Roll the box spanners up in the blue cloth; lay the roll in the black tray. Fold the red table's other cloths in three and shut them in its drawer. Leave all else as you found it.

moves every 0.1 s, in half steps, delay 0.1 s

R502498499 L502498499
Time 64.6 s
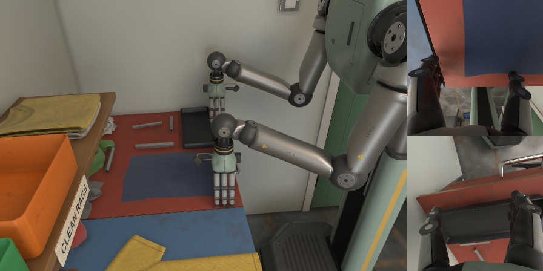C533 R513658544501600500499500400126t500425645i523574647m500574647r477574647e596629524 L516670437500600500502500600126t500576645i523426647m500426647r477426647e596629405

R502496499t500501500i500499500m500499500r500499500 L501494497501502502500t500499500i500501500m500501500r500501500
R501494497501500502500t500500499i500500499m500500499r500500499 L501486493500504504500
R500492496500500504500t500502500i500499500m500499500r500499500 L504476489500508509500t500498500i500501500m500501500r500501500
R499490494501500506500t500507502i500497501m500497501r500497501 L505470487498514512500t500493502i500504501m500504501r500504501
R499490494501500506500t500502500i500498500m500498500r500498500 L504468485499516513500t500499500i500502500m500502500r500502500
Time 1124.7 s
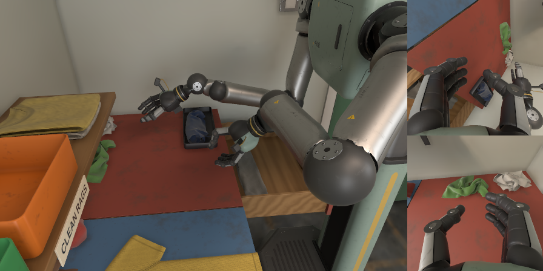C533 R444635498414550493492500600039t500471645i523528647m500528647r477527647e582628507 L511633435434571525441430541029t500524645i523477647m500478647r477478647e552571337

hold
hold
hold
hold
R501502502 L501502502
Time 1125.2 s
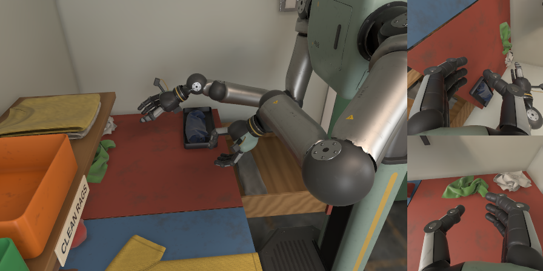C533 R444635498414550493492500600039t500471645i523528647m500528647r477527647e581628507 L511633435434571525441430541029t500524645i523477647m500478647r477478647e552571337

R501514502e496514499 L501514502e500514500
R503528501e496532499 L503530501e500532500
R503542501e498542501 L503544501e503542497
R502550499e500542500 L502550499e508542493
R502548499e500542500 L502548499e505542496
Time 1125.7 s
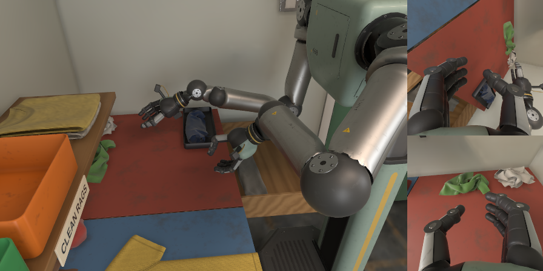C533 R443643498414550493492500600039t500471645i523528647m500528647r477527647e582634507 L511641435434571525441430541029t500524645i523477647m500478647r477478647e552577337

R503540501e497540499 L503540501e501542497
R501540502e497540499 L503538503e502540499
R503538501e496540499 L503536501e500538500
R503538501e496540501 L501538502e498540501
R503536501e496540501 L501538502e498540501
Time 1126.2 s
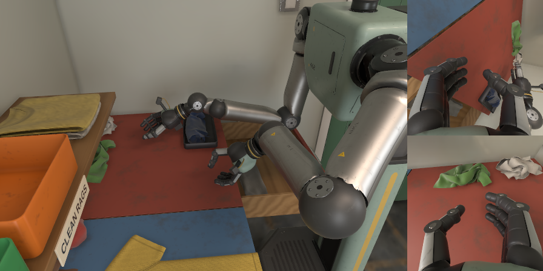C533 R443655498414550493492500600039t500471645i523528647m500528647r477527647e582645507 L511652435434571525441430540029t500524645i523477647m500478647r477478647e553588336

R501530502e494540500 L503530501e493538504
R501514502e494530500 L503514501e491526505
hold
hold
hold
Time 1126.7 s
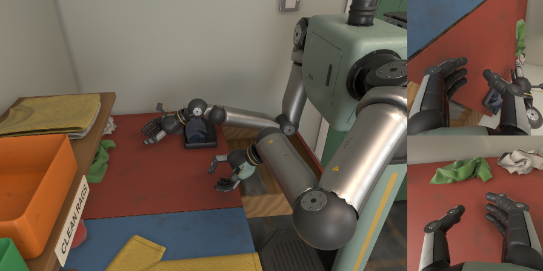C533 R443660498414550493492500600039t500471645i523528647m500528647r477527647e581653507 L511658435434571526441430541029t500524645i523477647m500477647r477478647e552596337

hold
R493500504499498498500m500499500
R482498508501496496500t500499500m500501500r500501500
R472496511502494493500t500498500i500502500r500502500
R468496512502490493500t500499500i500501500r500501500
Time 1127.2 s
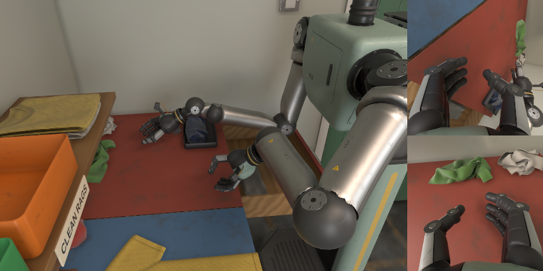C533 R441660499415552491490500599039t500471645i523528647m500528647r477528647e579653507 L511658435434571525441430541029t500524645i523477647m500477647r477478647e551596337

R463494516501488491500t500497500i500503500m500502500r500503500
R461494517503488489500t500499500i500501500m500501500r500501500
R458494520503490489500t500497500i500503500m500503500r500503500
R458494520501490491500t500499500i500501500m500501500r500501500
R457494518501488491500t500497500i500503500m500503500r500503500
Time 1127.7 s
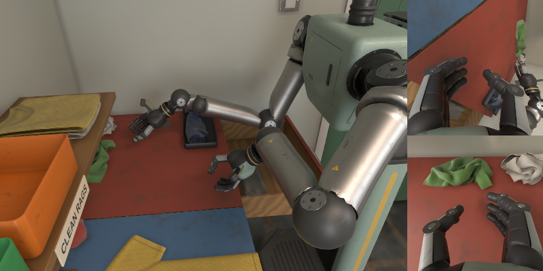C533 R430659503421560484480499598044t500468645i523530647m500530647r477530647e564649507 L511658435434571525441430541029t500524645i523477647m500477647r477478647e551596337

R459494517503488489500t500499500i500501500m500501500r500501500
R459494517503488489500t500496500i500503500m500503500r500503500
R459494517503490489500t500499500i500501500m500501500r500501500
R463494516501490491500t500496500i500503500m500503500r500503500
R467494515501490491500t500499500i500501500m500501500r500501500
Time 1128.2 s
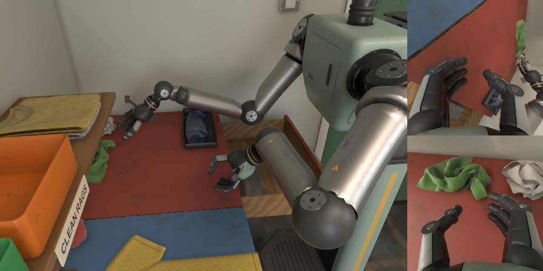C533 R418658507430567478469499595049t500466645i523533647m500533647r477533647e547640509 L511658435434571525441430541029t500524645i523477647m500477647r477478647e551596337

R472494511502492493500t500497500i500503500m500503500r500503500
R480494511501494496500i500502500
R490496508
R499496503500500500500
hold
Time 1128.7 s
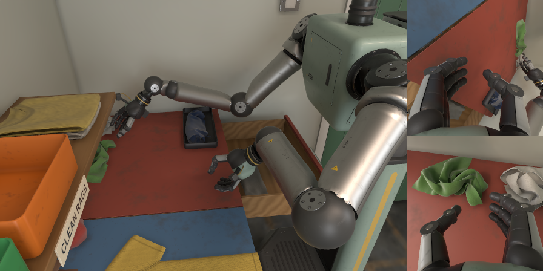C533 R412658509434571474464500593054t500463645i523535647m500535647r477535647e537632512 L511658435434571525441430541029t500524645i523477647m500477647r477478647e552596337

hold
hold
R497502499m500499500r500500499
R494506500501498497500t500501500i500498500m500498500r500498500
R491508499503496495500t500504499r500498499
R489510499503494495500t500502500r500499500
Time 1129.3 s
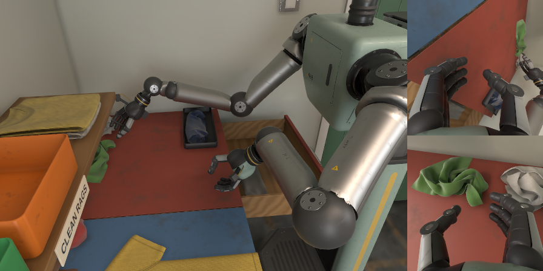C533 R411659509435571474463500593054t500463645i523535647m500535647r477535647e536631513 L511658435434571525441430541029t500524645i523477647m500477647r477478647e552596337

R487510498503492495500t500503500m500498500r500499500
R487512498503492495500t500507499i500496499m500495499r500496500
R484512497503494495500t500502500i500497500m500497500r500497500
R486514496503494495500t500505499i500497500m500497500
R489514497501494497500t500500501i500499500m500499500
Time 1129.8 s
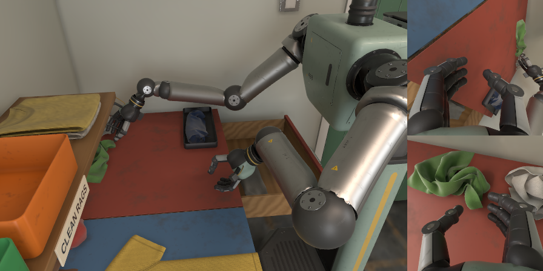C533 R407663508440575472457500590044t500469645i523532646m500531646r477531647e530625516 L511658435434571525441430541029t500524645i523477647m500477647r477478647e552596337

R491514497501496497500t500502500i500499500r500499500
R491514499t500499500i500499500m500499500r500498500
R493512498
R497512499i500499500
R499508498
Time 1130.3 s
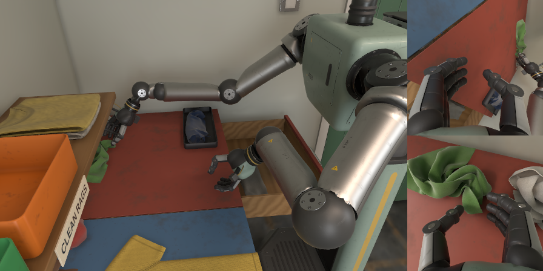C533 R404667507443577471455500589042t500469645i523530647m500530646r477530647e527620518 L511658435434571525441430541029t500524645i523477647m500477647r477478647e552596337

hold
R502498499
hold
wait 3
R503498497
hold
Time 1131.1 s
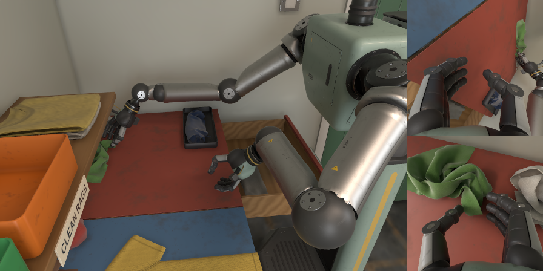C533 R403669507443577471455500589043t500469645i523530647m500529647r477529647e526620518 L511658435434571525441430541029t500524645i523477647m500477647r477478647e552596337

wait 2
Rt500501500
Rt500505500i500498500m500498500r500498500
Rt500509498i500495499m500495499r500495499
Rt500515496i500492498m500492498r500492498
Rt500516495i500490498m500490498r500490498
Rt500512497
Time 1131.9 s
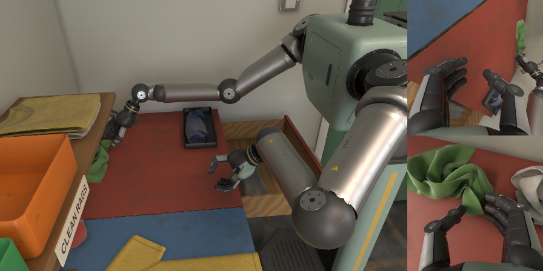C533 R404669507443577471455500589031t500476643i523525646m500525646r477525646e526620518 L511658435434571525441430541029t500524645i523477647m500477647r477478647e552596337

Ri500495500m500495500r500494500
R503496501500498500500t500502500i500497500m500497500
Rt500503500i500496500m500496500r500496500
Rt500500501m500497500
Rt500498502i500499501m500499501r500499501
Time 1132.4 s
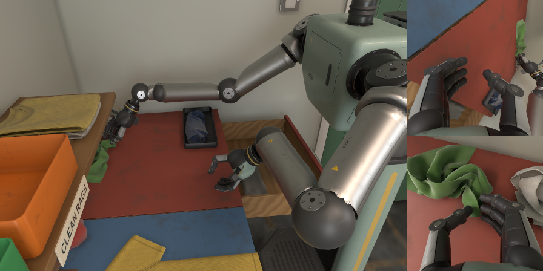C533 R403668507443577471454500589011t500488641i523516645m500516645r477516645e526620518 L511658435434571525441430541029t500524645i523477647m500477647r477478647e552596337

Rt500502500i500498500m500497500r500498500
Rt500502500m500498500
Rt500507498i500495499m500495499r500495499
Rt500508498i500494499m500495499r500494499
Rt500508498m500495499
Rt500507498i500495499m500495499r500495499
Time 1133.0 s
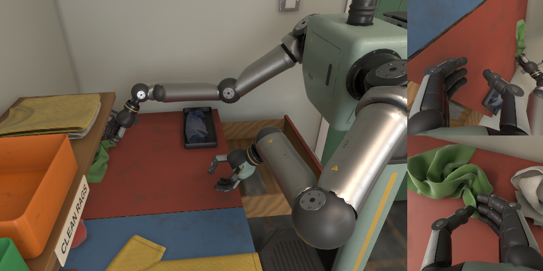C533 R404668507443577471454500589001t500493640i523511644m500511645r477511644e526620518 L511658435434571525441430541029t500524645i523477647m500477647r477478647e552596337

Rt500506498i500496499m500494499r500496499
Ri500496499r500496499
Rt500506498i500497500m500493498
Rt500507498m500492498r500498500
R504496501t500507497i500498500r500498500
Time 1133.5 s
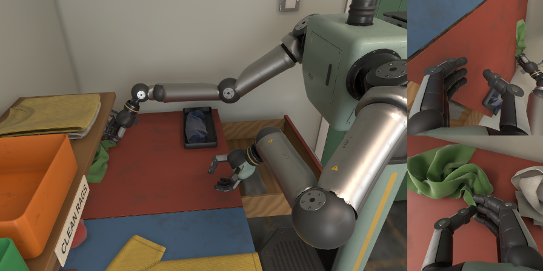C533 R404669507443577471454500589000t500495641i523505644m500512646r477505643e526620518 L511658435434571525441430541029t500524645i523477647m500477647r477478647e552596337

Rt500508497i500498500m500491497r500498500
Ri500498500m500490497r500498500
Rt500508496i500498500r500498500
Rt500509496m500489497r500498500
Ri500498500r500498500
Rm500488496
Rt500509496r500498500
Ri500498499m500487495
Rt500509495r500498499
Rt500510495
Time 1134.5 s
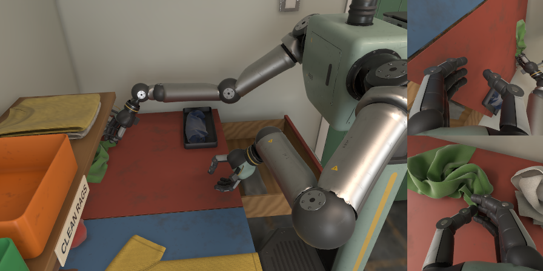C533 R404668507443577471454500589000t500496642i523501643m500513647r477501643e526620518 L511658435434571525441430541029t500524645i523477647m500477647r477478647e552596337

Ri500499500
R506492498498500501500
R509486495499502503500m500486495
R512480492497504505500
R513474489498506507500r500499500
R515472489496508508500
